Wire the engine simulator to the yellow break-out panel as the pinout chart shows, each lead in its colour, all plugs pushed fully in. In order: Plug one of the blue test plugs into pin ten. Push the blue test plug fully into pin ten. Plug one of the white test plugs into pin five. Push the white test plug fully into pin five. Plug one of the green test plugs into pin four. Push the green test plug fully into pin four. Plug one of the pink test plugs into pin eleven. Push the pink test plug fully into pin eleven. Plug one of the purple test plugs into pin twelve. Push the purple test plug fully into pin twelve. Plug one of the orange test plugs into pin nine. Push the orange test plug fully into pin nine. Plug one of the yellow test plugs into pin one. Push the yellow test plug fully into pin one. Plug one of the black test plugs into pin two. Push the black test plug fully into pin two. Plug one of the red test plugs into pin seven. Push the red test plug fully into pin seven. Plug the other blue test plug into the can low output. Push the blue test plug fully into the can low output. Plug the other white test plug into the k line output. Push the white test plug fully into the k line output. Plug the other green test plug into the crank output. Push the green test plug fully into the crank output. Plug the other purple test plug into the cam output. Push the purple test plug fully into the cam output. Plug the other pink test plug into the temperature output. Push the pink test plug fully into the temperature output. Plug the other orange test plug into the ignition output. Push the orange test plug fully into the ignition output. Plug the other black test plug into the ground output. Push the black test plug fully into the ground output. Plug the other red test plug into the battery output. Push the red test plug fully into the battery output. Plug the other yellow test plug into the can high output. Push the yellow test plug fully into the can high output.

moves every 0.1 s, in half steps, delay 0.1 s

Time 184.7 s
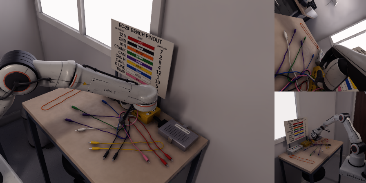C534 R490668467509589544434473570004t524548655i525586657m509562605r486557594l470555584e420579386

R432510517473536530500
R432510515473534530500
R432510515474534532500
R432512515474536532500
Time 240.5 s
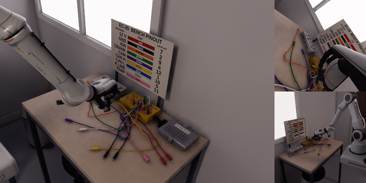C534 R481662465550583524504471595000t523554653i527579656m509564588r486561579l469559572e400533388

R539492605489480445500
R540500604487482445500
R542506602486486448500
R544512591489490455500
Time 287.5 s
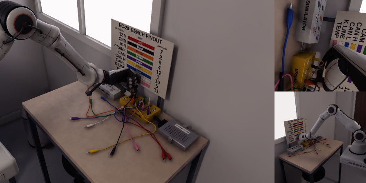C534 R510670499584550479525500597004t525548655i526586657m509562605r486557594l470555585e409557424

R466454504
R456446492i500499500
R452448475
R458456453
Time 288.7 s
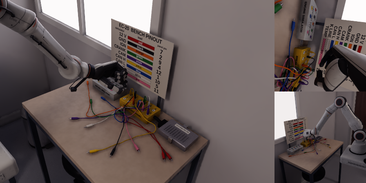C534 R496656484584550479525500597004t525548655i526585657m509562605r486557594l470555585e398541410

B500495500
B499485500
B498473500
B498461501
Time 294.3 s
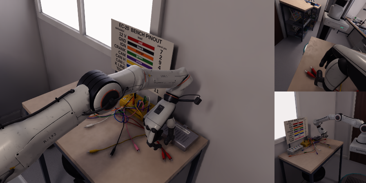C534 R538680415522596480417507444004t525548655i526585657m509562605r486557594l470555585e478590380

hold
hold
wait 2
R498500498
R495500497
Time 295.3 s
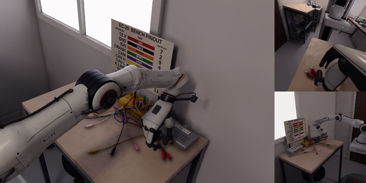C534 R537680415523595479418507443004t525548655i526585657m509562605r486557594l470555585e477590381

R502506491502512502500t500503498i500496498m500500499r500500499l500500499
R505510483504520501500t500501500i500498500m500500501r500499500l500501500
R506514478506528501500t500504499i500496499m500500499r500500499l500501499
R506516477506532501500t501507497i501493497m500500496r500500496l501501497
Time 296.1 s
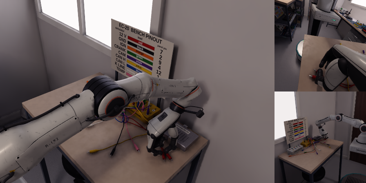C534 R539686409516596479404509472000t525551653i526583656m509561605r486557594l470556584e484591374

R505516483506524499500
R502516489504516501500
R499516494
R498514498
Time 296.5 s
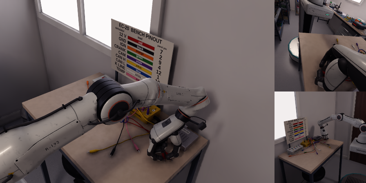C534 R540691406511597480401510491001t524550654i526584656m509561605r486557594l469555585e487591370

R498508498
R500502498
hold
Rt500499501
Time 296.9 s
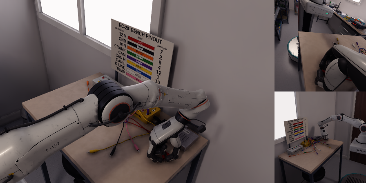C534 R540692406512597480401510491001t524550654i526584656m509561605r486557594l469555585e487592370

Rt500503501i500498501
Rt500505500i500496500
Ri500495500
Rt500504500i501495500
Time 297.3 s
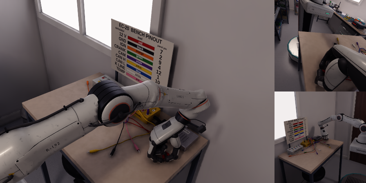C534 R540692406512597480401510491000t525553655i526582657m509561605r486557594l469555585e487592370

Ri501495500
Rt499503500i500495500
R496498499t500499500i500499500
R489496496t500501499i500498499m500500498r500500498l501501498
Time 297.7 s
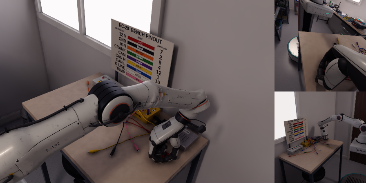C534 R540692406511597480401510491000t525557655i526576657m509561605r486557594l469555585e487592370

R480494490t500504498i501496497m500500496r500500496l501501497
R470492483i501495497l501501497
R464492481t501505498m500500497r500501497l500500498
R460496481i501496498
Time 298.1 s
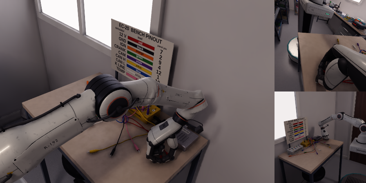C534 R536692403512597480401510491000t525557654i527575656m509561601r486557590l470556581e484582368

R462498481t501505498i501495498r500501498l500500499
R468500484t501506497i501494497m500500499
R475502486t500505498i500496498
R486502492t500502499i500499499r500500501
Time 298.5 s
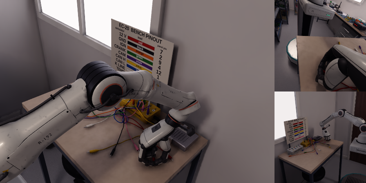C534 R528692400512597480401510490000t525557654i527574656m509562600r486558588l470556580e482575367

Rt500499500i500501500m500500501l500500501
Rt500498500i500502500
Rt500497500i500502500
Rt500494500i499506500m500500502r500500501l500500501
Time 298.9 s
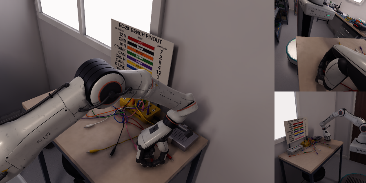C534 R527692399512597480401510490000t524557654i527575656m509562600r486558589l469556581e481575367

Rt500493500i499509500m500500503r500500503l501500502
Rm499500503
Rm499500503r500499502l501499502
Rr500499502
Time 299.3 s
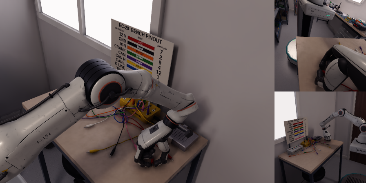C534 R527692399511597480401510491003t524549654i526585656m509562604r486558592l470556583e482575367

hold
R498488500
R498478502i499500500
R499466515496502503500
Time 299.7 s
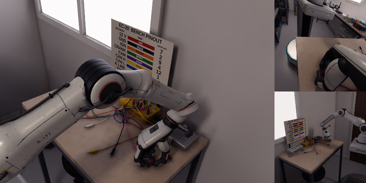C534 R527692399511597480401510491003t524549654i526585656m509561605r486557594l470555584e481574367

R499462529491502508500
R500462541490502510500
R499468545488504511500
R499476537487504509500
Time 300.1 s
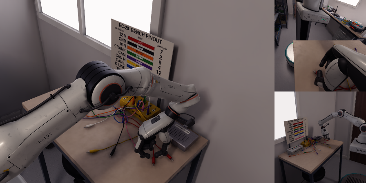C534 R527683406506597475400504492003t524549654i525585656m509561605r486557594l470555584e482582371

R499484527491502506500
hold
R498498502i501500500
hold
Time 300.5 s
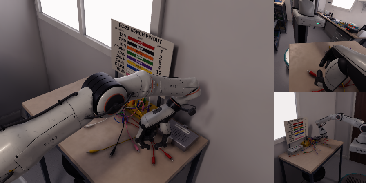C534 R526680411502595469400500493003t524549654i525585656m509561605r486557594l470555584e483589374

hold
R501508496500504500500i499500500
R504520491500508500500
R510534486500512500500
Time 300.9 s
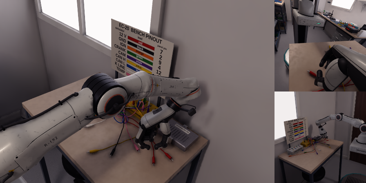C534 R527681411502595469400500494003t524549654i526585656m509561605r486557594l470555584e483590374

R511542486500514500500
R508542486500512500500
R504532487500508500500
R500520490
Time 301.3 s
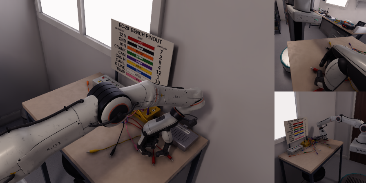C534 R529690408498595469400499504004t524549654i525585656m509561605r486557594l470555584e487596372

R501512494
R500510498
R498508498
R498506498
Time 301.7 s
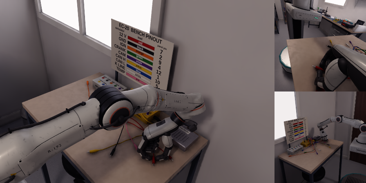C534 R529693407498595469400499505003t525549654i525585656m509561605r486557594l470555584e487597372

hold
Rt499501501i500498501
Rt499503501i500496501
hold
Rt499503501i500495501
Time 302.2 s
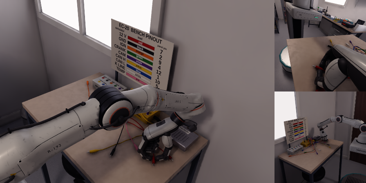C534 R529693407498595469400500505000t525551654i526583656m509561605r486557594l470555584e487597372

Rt499503500i500495500
Rt500498500i500499500
Rt501507496i502492495m500501499r499501498l500500499
Rt502517491i503484490m500500496r499500496l500500497
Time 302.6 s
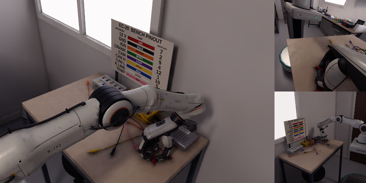C534 R529693407498595469400500505000t525552653i526580656m509561604r486557593l470555584e487597372

Rt503524487i505478486m500500495r500500496l501501496
Rt503523489m500500495r500500496l501501496
Rm500500496r500500496l501501496
Rt503523488m500500496r500501496l501501497
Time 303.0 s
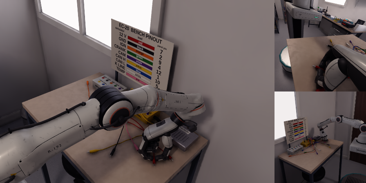C534 R529693407498595469400500505000t525554653i526578655m509562599r486557588l470556579e487597372

R495502497m500500496r500501496l500501497
Rm500500496r500501496l500501497
Rm500500496r500501496l500501497
Rm500501496l500501497
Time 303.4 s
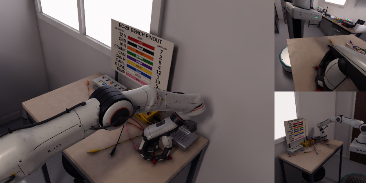C534 R529693407498595469400500505000t525554653i526578655m509562593r486558582l470558575e487597372

Rr499502498l500501498
Rm500502498r499502498
R498496498
R498486500502502502500
R496474503509504504500t502521489i504480489m500500499r500502499
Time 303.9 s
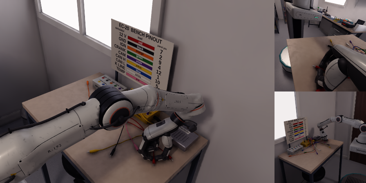C534 R529693407498595469400499505000t525554653i526578655m509564589r486560580l469559573e487597372

R495462507518506507500t502517491i503484491r500502498l500501499
R494454513530512508500t502514493i503486493
R491450516539518513500t502517491i500484491
R487452519546520516500t503520489i499482489
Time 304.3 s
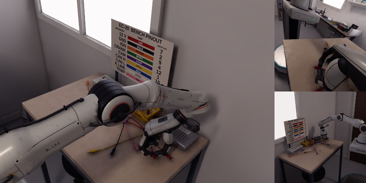C534 R528685410491599485401493511000t525554654i530578656m509564589r486562579l469560572e488586366

R486456523550524517500t504522487i501480487
R485464527550528517500t504523486i502478486r499500500
R485470527548530515500
R481476528548532515500t504523487i505479486
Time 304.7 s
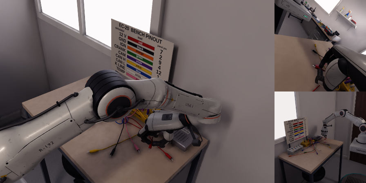C534 R525677417481596519405478522000t525554653i526578656m509564589r486562579l468560572e488577358

R479478530547532513500
R478480533547536511500
R477478537544538508500
R471476542540540505500
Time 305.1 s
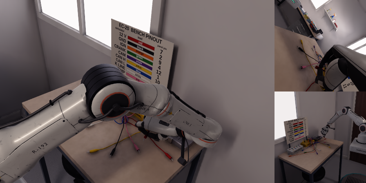C534 R520671427484580558416457535000t525554653i526578656m509564589r485561579l468560572e487567349

R468474547537544501500
R466472554534546496500
R462470558529548490500
R458468567521546482500
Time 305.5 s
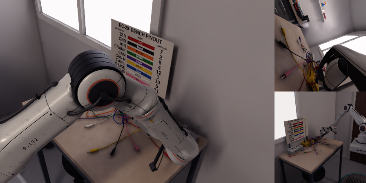C534 R516665437503564577428448546000t525554653i526578656m509564589r485561579l468560572e481559348

R455468572515546475500
R452474580508544468500
R452482587501540463500
R451488593494536460500
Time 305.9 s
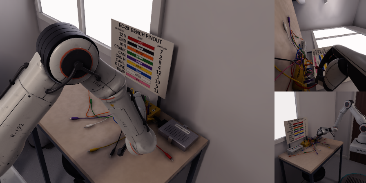C534 R508658455545550574439456566000t525554653i526578656m509564589r485561579l468560572e462546357

R451494595488532461500
R450496599485530462500
R450498601481528465500
R457500602482526469500
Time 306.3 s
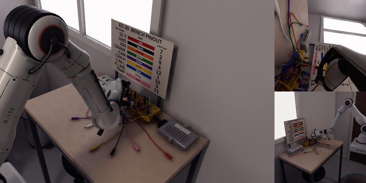C534 R501657473571540558447476581000t525554653i526578656m509564589r485561579l468560572e448544366

R466506600483526475500
R480512585486522482500
R492516565492514489500
R502516540497508494500
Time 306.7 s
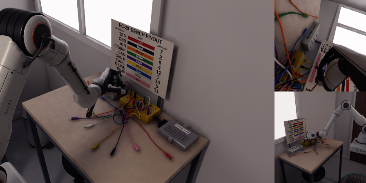C534 R495658492587532538461496592000t525554653i526579656m509564589r485561579l468560572e436551380

R504512522
R502506510500500500500
Rt504521488i504480487
Rt504517491i504484490m500501499r500501499
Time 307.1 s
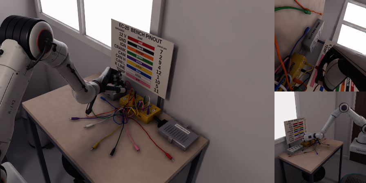C534 R496661498589531533466499594000t525554653i526579656m509564589r485561579l468560572e435556385

Rt503513494i502487493m500501497r500501498l500501498
Rt503510495i502491495m500501498l500500499
Rt502510495m500500501r500501500
Rr500500501l501499501
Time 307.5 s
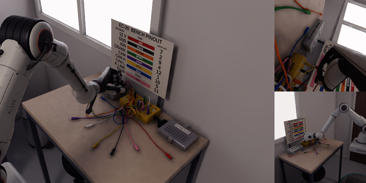C534 R496661498589531533465499594000t526553654i526578656m509565586r485562577l468561570e435556385

R502496498
hold
R502496498
hold
hold
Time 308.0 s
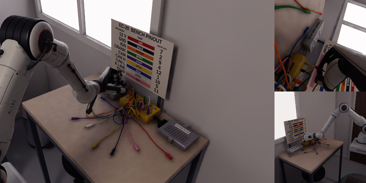C534 R496661498589531533465499594000t526553654i526578656m509565588r486562578l468560571e435556385

R500504498500500498500
R497512496499500496500
R497524496499500496500
R497530496499500494500
R499530496
